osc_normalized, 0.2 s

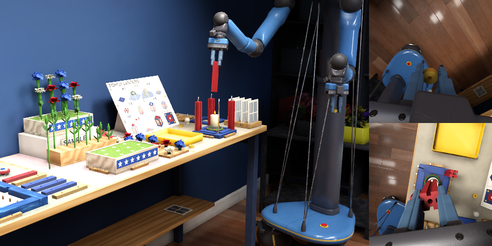R 685 -128 1202, 25 14 -96, 59 -80 4, 25. L 388 371 1007, 5 2 -100, 83 -55 3, 24. Base. Camera 2373 1709 1425, -62 -76 -21, -78 63 0

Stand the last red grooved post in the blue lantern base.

[0.021, 0.100, 0.011, 0.001, -0.012, 0.024, 0.66, 0.000, 0.000, 0.000, 0.000, 0.000, 0.000, 0.99, 0.000, 0.000, 0.000]
